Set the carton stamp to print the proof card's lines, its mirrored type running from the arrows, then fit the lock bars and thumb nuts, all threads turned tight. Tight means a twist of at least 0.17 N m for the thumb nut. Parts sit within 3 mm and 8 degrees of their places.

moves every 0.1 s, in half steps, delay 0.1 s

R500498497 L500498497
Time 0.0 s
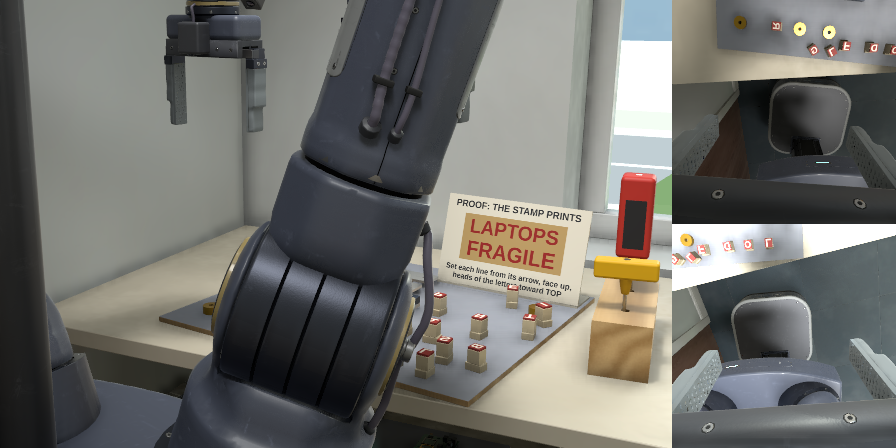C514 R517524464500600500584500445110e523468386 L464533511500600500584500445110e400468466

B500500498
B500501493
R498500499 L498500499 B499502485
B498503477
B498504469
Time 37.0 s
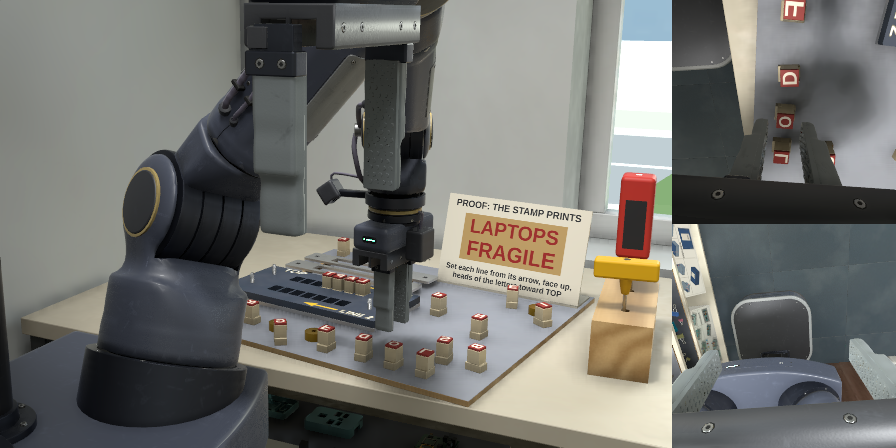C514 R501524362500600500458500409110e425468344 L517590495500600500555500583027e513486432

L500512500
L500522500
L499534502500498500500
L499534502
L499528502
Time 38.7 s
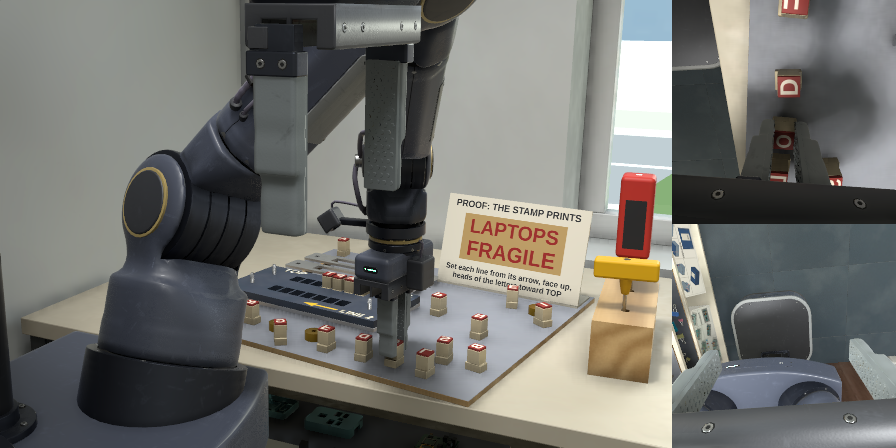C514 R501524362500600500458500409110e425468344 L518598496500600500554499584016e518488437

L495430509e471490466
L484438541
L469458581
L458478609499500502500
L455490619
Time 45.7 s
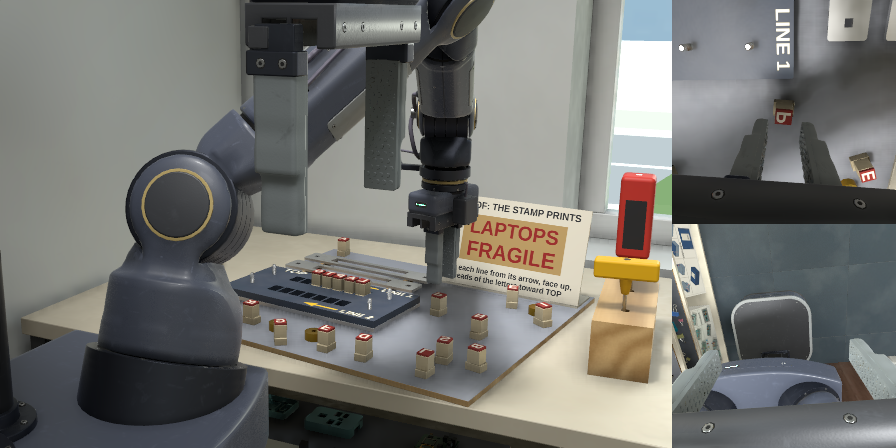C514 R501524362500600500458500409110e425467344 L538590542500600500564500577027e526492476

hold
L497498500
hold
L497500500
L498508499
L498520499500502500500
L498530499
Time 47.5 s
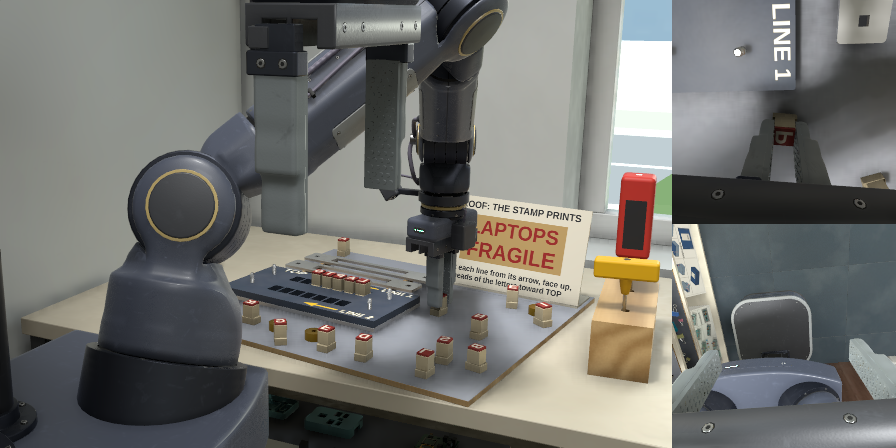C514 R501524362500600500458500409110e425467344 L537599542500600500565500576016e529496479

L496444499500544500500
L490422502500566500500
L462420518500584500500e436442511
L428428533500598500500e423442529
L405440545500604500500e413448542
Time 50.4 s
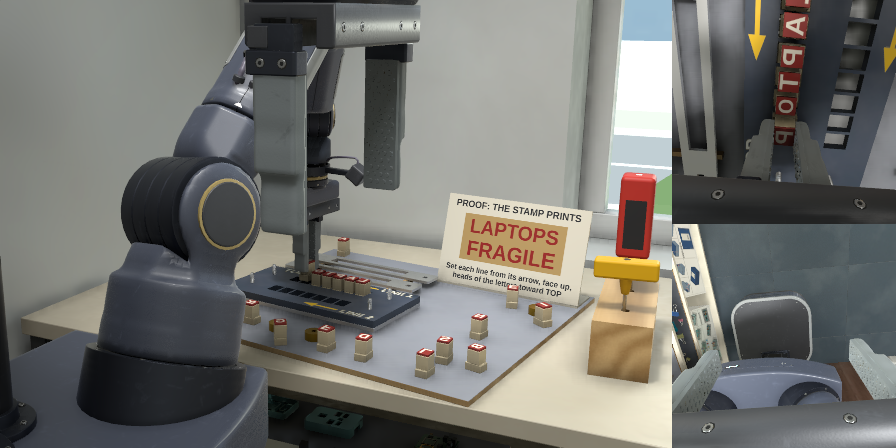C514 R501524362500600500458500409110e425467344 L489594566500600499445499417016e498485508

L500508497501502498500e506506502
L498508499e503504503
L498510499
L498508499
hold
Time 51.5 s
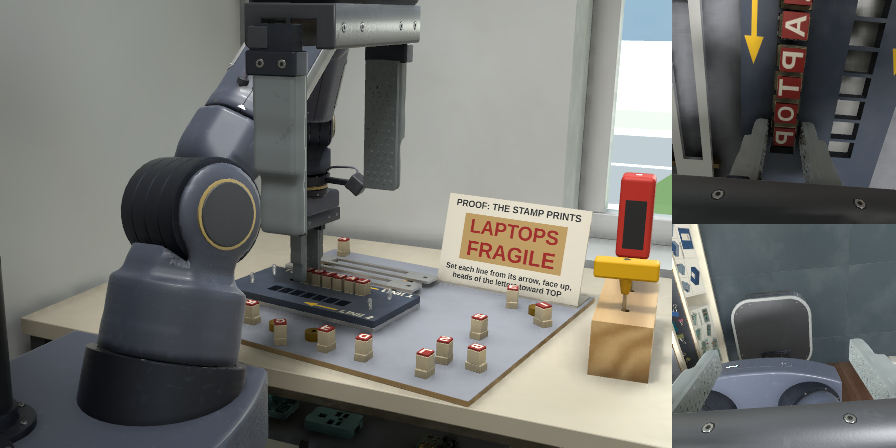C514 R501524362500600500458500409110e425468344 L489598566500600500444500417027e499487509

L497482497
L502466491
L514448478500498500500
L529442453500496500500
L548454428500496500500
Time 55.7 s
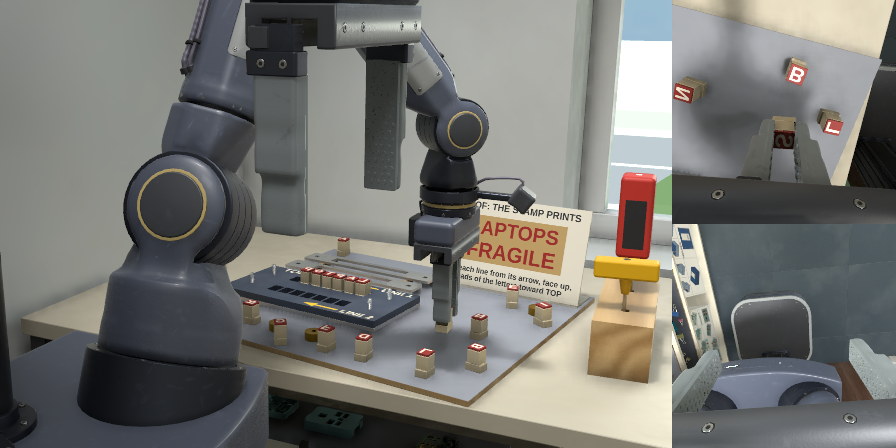C514 R501524362500600500458500409110e425468344 L533587501501600500460500408016e486470486

L433478592500394500500
L428488599500388500500
L428490599500386500500
L426490600500384500500
L426490600502384501500
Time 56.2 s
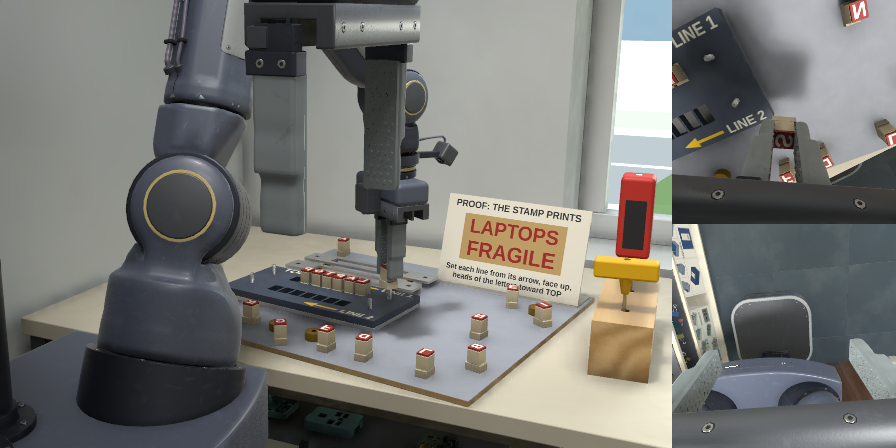C514 R501524362500600500458500409110e425468344 L516582525501600500554499416016e475468488

L428490599500384503500
L428490599500386500500
L428490599500386500500
L428490599502386501500
L428492599502384501500
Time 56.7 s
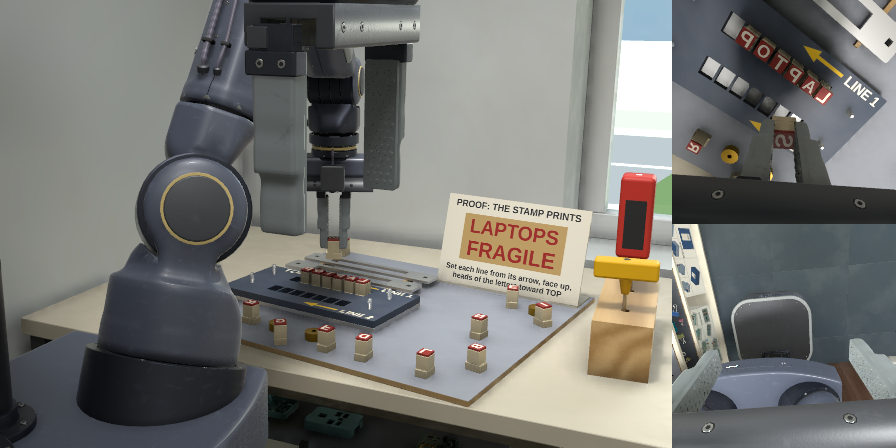C514 R501524362500600500458500409110e425468344 L498580551500600499600500505016e487471490

L435504589502386501500
L447520573501394498500
L467546543501422498500e552564554
L484564516503454500500
L497560500502482501500
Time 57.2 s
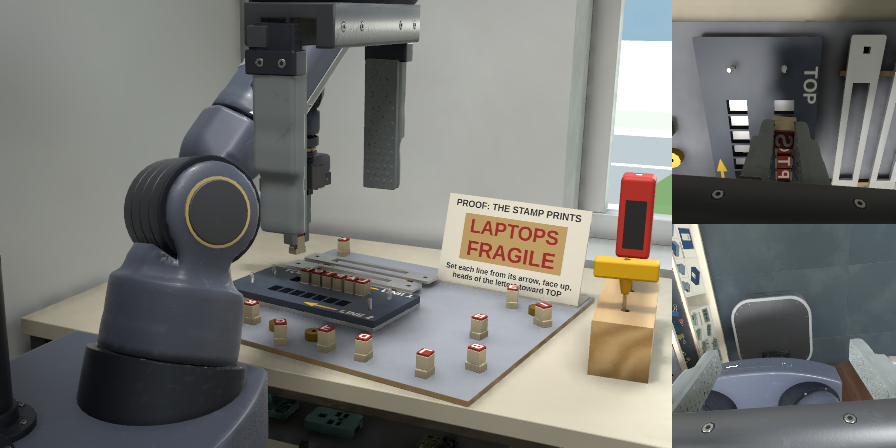C514 R501524362500600500458500409110e425467344 L485586569500600499560500580016e505487504

L498540496
L500518497500500500500
hold
hold
hold
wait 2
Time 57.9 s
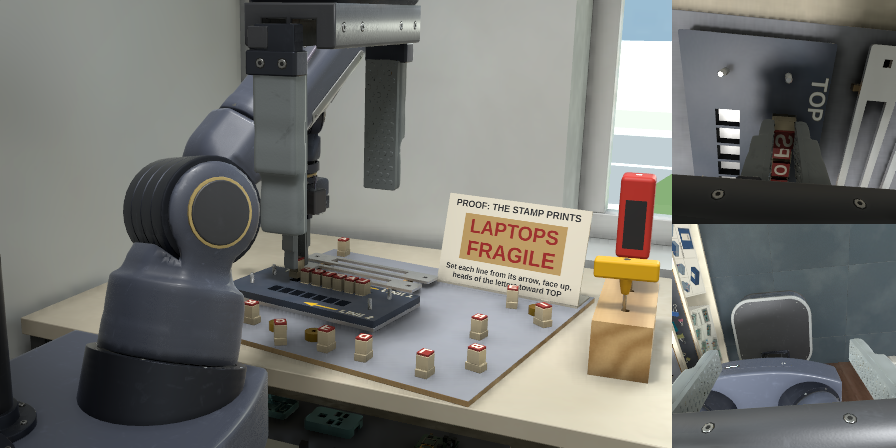C514 R501524362500600500458500409110e425467344 L485594569500600500556500583016e508492508

L498500499
L498504499
L498506499
L498508499
L498510499
L498510499
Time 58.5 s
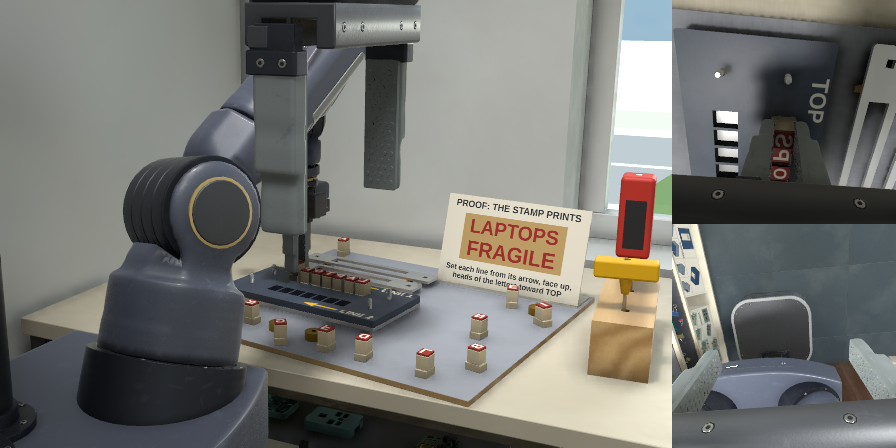C514 R501524362500600500458500409110e425467344 L485595569500600500556500583016e509493509

L497508497
L497506497
L498504499
hold
hold
L498500499501500498511
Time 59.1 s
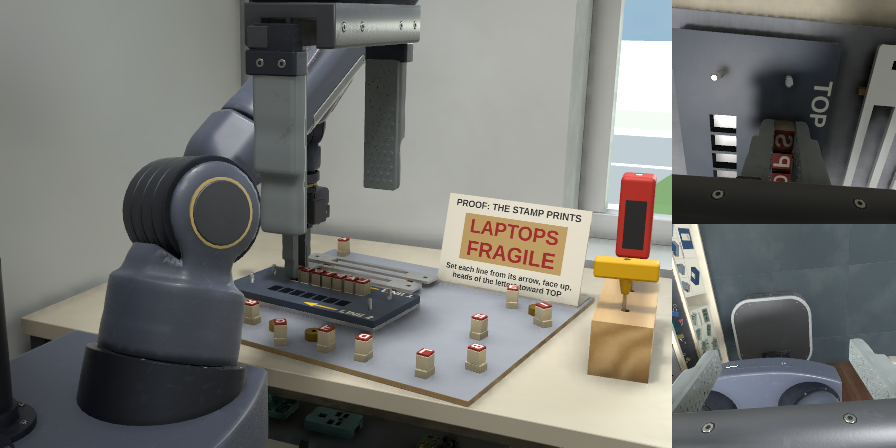C514 R501524362500600500458500409110e425467344 L485597569500600500556500583016e509494509

hold
hold
hold
hold
hold
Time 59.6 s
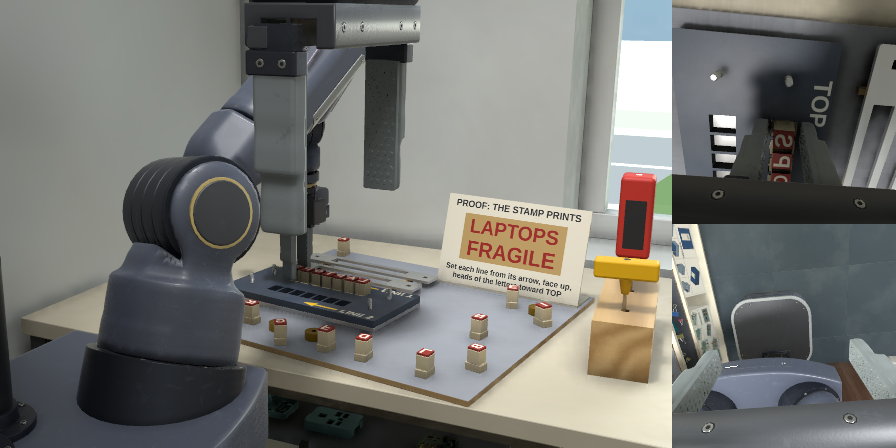C514 R501524362500600500458500409110e425467344 L485598569500600500556500583027e509494509

L497492500
L497480500
L498464496
L499446492
L504450470
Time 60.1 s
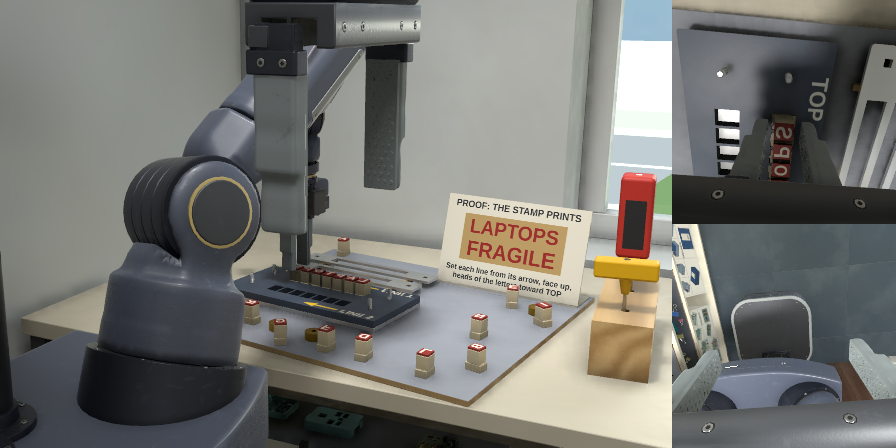C514 R501524362500600500458500409110e425467344 L485593569500600500556500583027e508492508

L511470437
L518492403
L523502386
L520504392
L517504408
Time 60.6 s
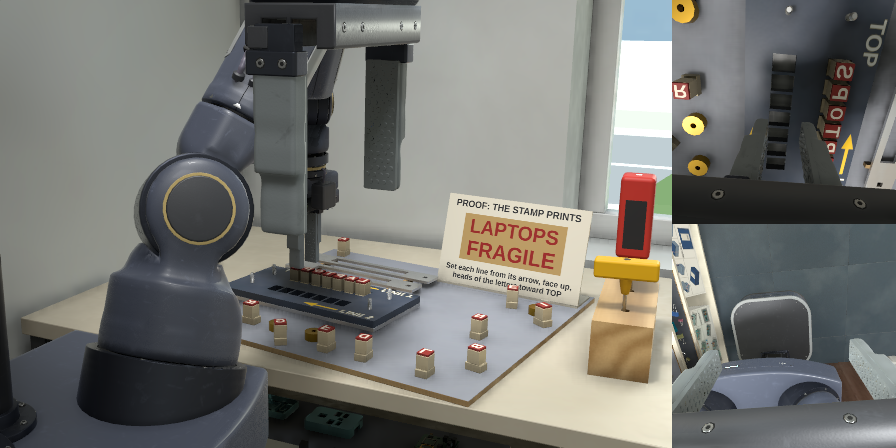C514 R501524362500600500458500409110e425467344 L489588549500600501556499583027e501478493

L514504421
L515504423e491482451
L517504418e537498431
L519502412e548504418
L518502410e534502416
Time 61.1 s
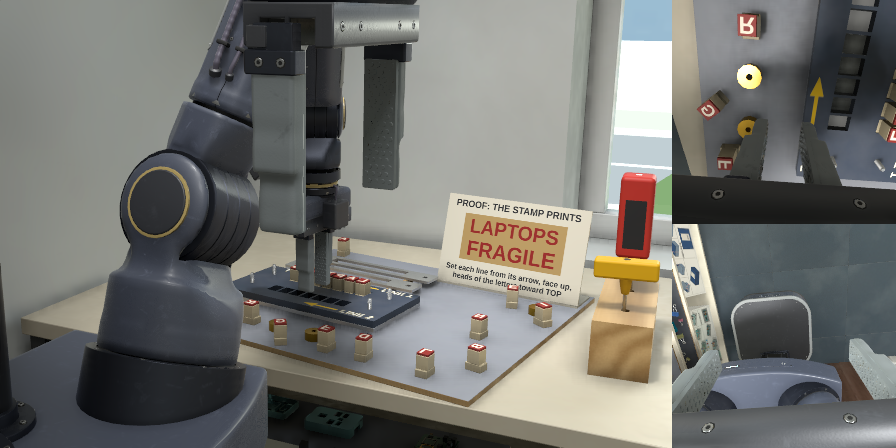C514 R501524362500600500458500409110e425467344 L494589527500600501556499583027e495471478

L518504410e521502416
L514504428
L510502448
L502500473
L499500489
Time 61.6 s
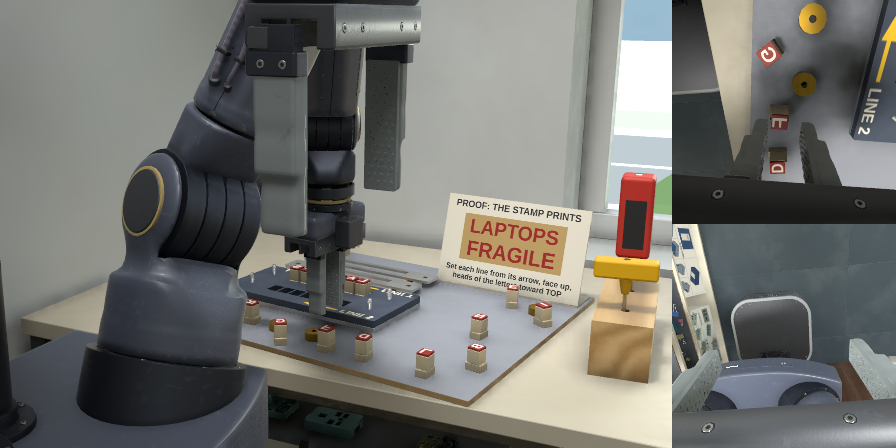C514 R501524362500600500458500409110e425467344 L497590509500600501556499583027e501472459

hold
hold
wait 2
L500500500
hold
hold
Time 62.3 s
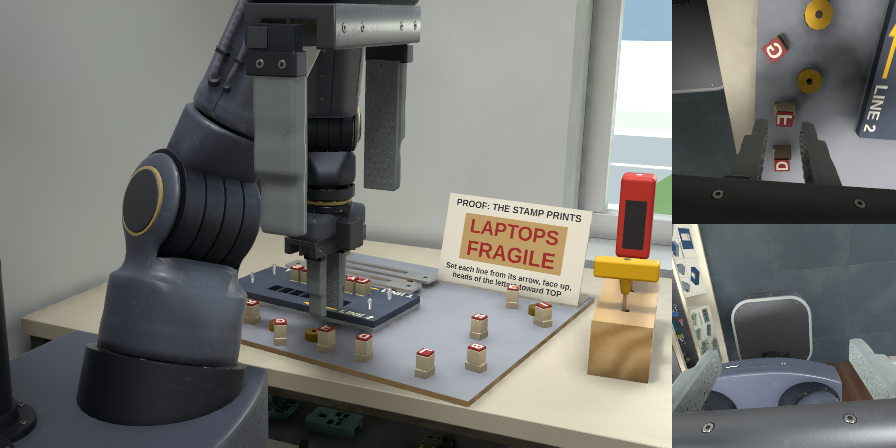C514 R501524362500600500458500409110e425467344 L497590508500600500556500583027e501472458

hold
L499508502
L499518502
L497530500500498500500
L497534500
L496530502500498500500
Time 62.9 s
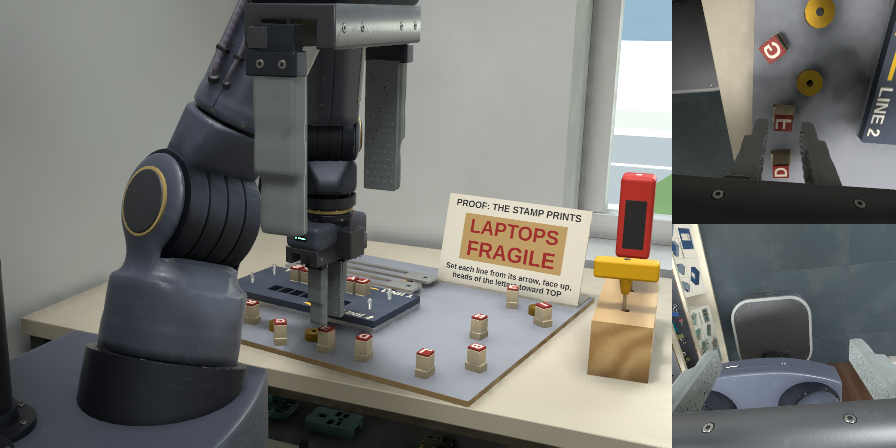C514 R501524362500600500458500409110e425467344 L498594508500600500555500583027e500471463

L497522500500498500480
L498514499
hold
hold
hold
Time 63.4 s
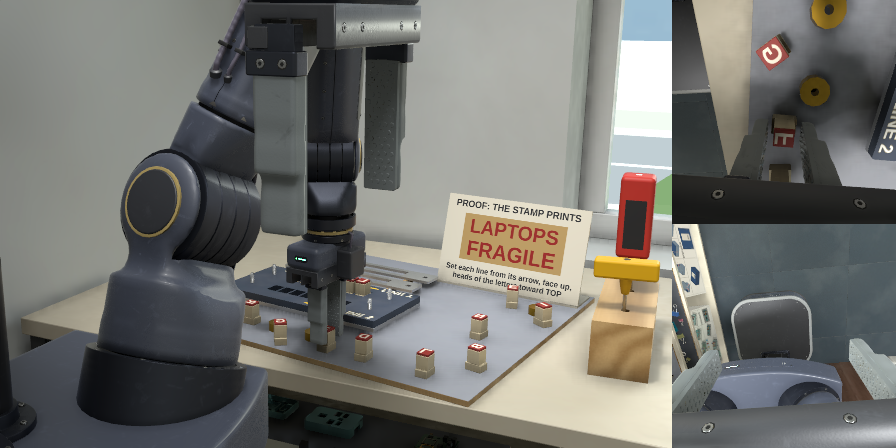C514 R501524362500600500458500409110e425467344 L498600508500600500554500584026e500472471

hold
hold
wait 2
L497492500500514500500
L497482500500528500500
L497466500498552499500
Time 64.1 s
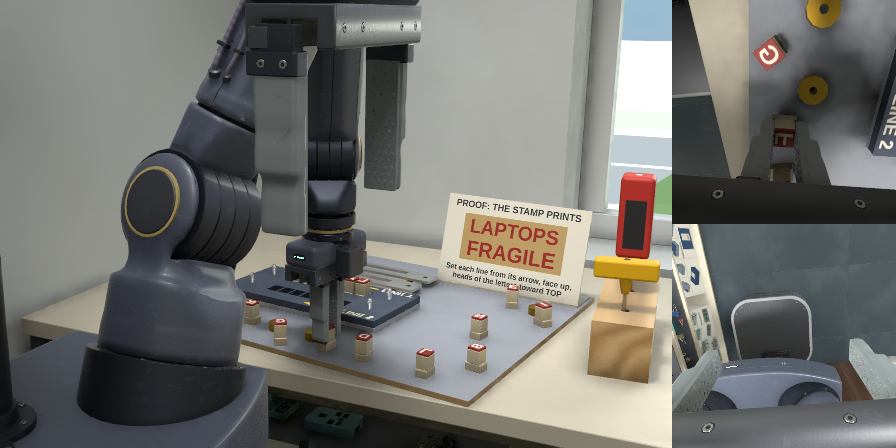C514 R501524362500600500458500409110e425467344 L497599508500600500560500580016e500472471

L500452500500574500500
L499444502500590500500
L499446507500594500500
L501462527500604500500
L506480549500614500500
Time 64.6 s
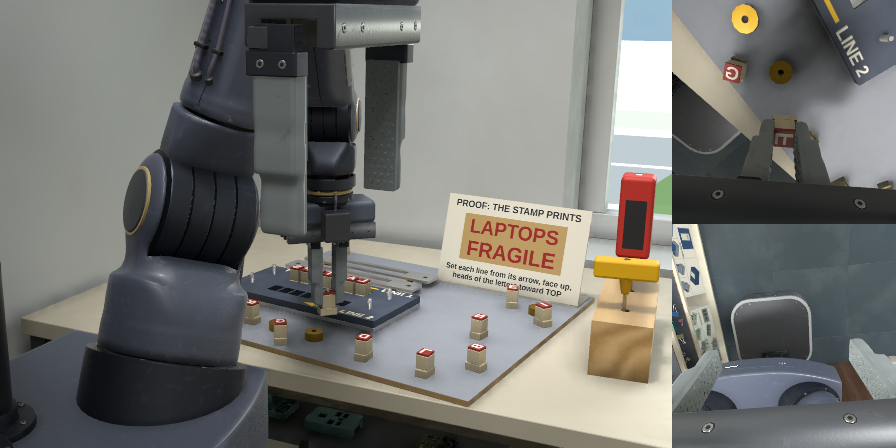C514 R501524362500600500458500409110e425467344 L498586509501600500598499522016e491468461

L507492566499620502500
L508496575502622501500
L511498574503620500500e469506578
L511498574501624498500e464510580
L509498576500622500500
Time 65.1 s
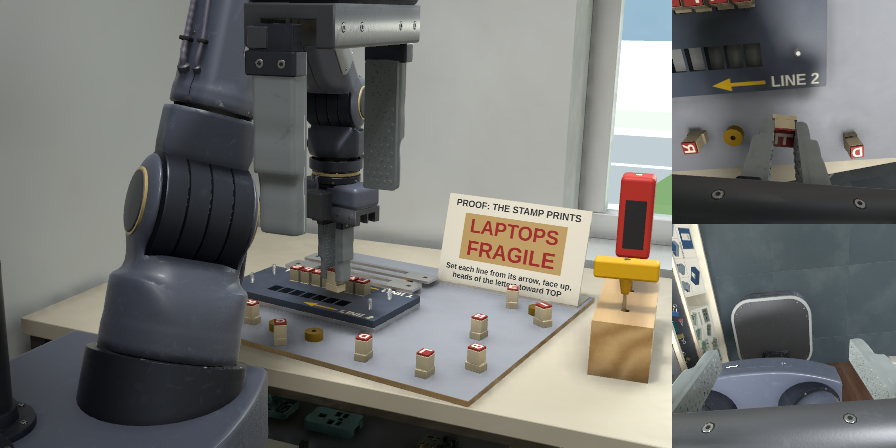C514 R501524362500600500458500409110e425467344 L500585527500600500565500424016e481467478

L509502573500620500500
L506510555503604500500
L504520532501590498500
L501530514501578498500
L499536504500566500500e478522544
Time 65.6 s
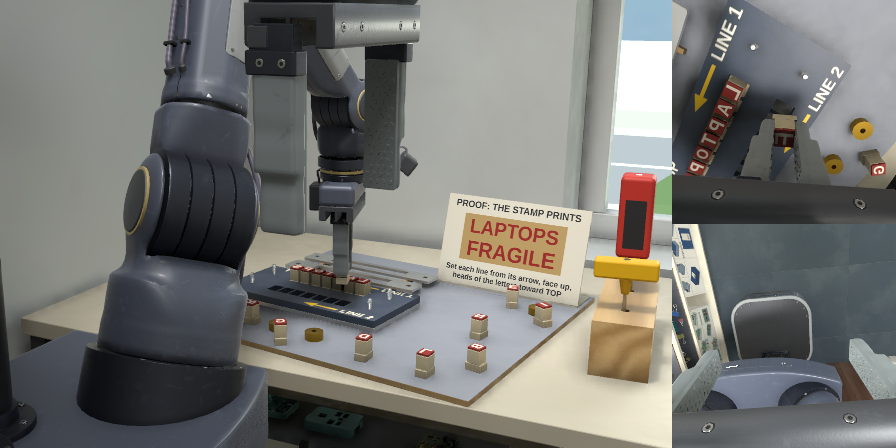C514 R501524362500600500458500409110e425467344 L503588541500600499475499403016e470471498

L498530499502550501500
L500520497501536498500
L500508497501518498500
L498502499500506500500
hold
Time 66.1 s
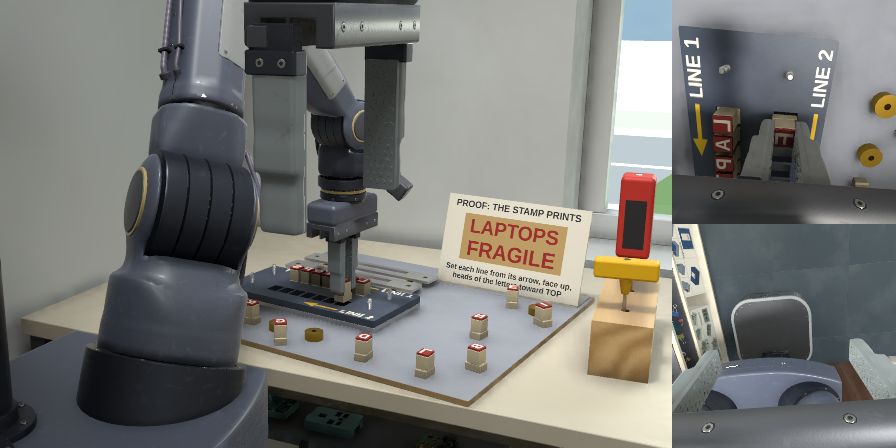C514 R501524362500600500458500409110e425468344 L503594541500600500444500417016e466476506

hold
hold
hold
L497498497
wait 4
L498502499
L498506499
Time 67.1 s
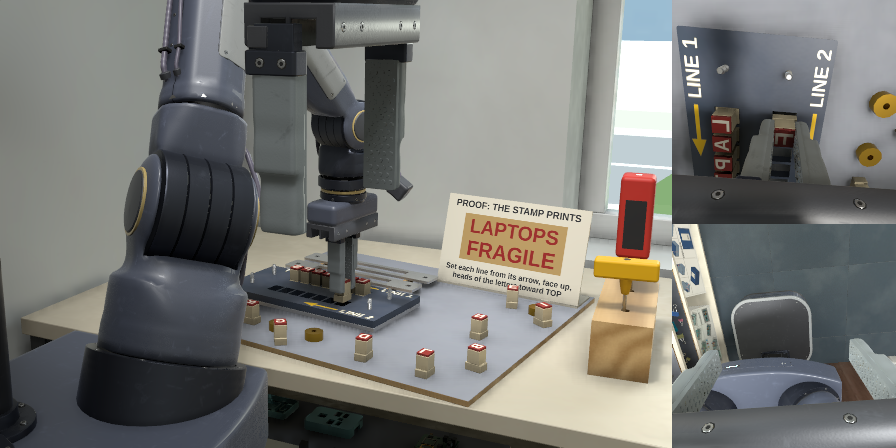C514 R501524362500600500458500409110e425468344 L503594541500600500444500417016e466476506

L498508499
L498508499
L498508499
L498510499
L498510499
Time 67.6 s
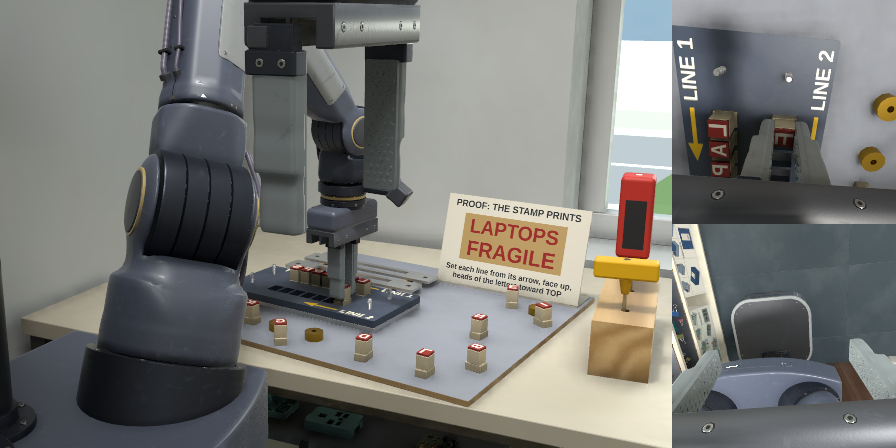C514 R501524362500600500458500409110e425468344 L503596541500600500444500417016e466477508

L498506499
hold
hold
L498498499
hold
hold
hold
L498498499500500500511
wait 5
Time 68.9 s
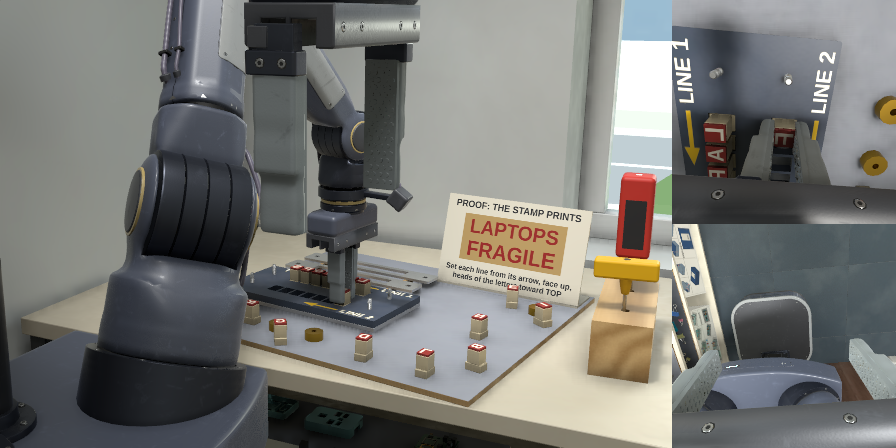C514 R501524362500600500458500409110e425468344 L503597541500600500444500417016e466478509

hold
hold
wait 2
L500496500500496500500
L498488499500486500500
L497472500501470498500
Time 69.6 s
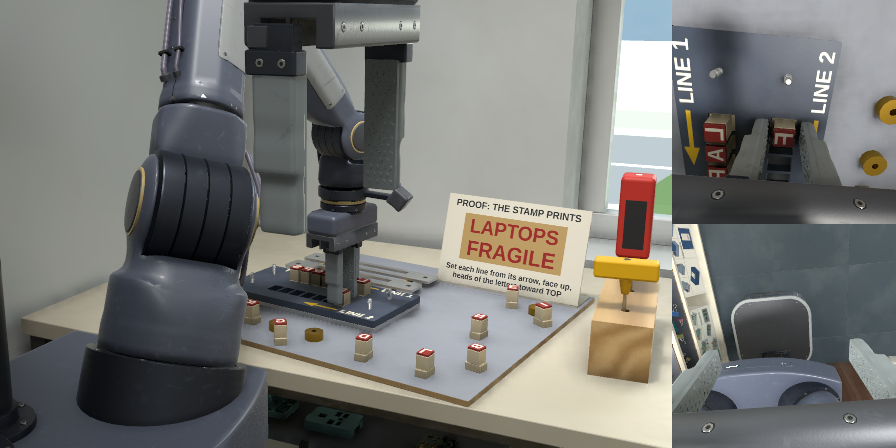C514 R501524362500600500458500409110e425468344 L503597541500600500445500416027e466478509

L496450499500446500500
L481444495500424500500
L448466485500404500500
L414492478500392500500
L401506475500388500500
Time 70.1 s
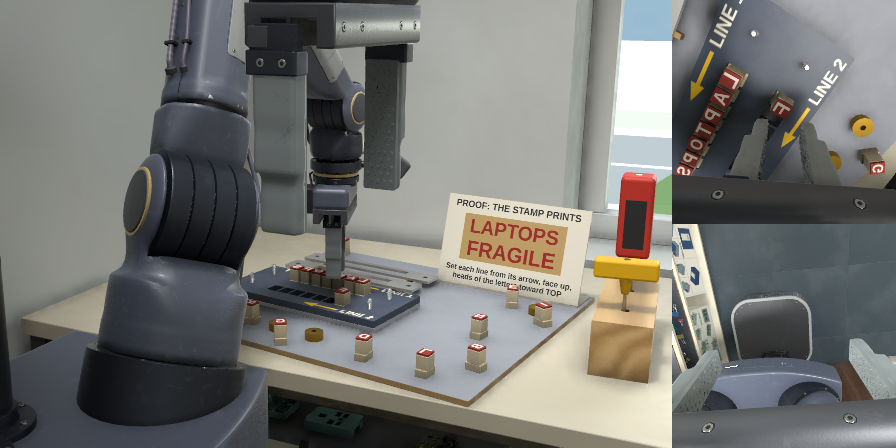C514 R501524362500600500458500409110e425468344 L498588540500600500497500400027e471470495

L398510475500390500500
L410510477500404500500
L426506480500424500500
L451504487500450500500
L472502492500472500500
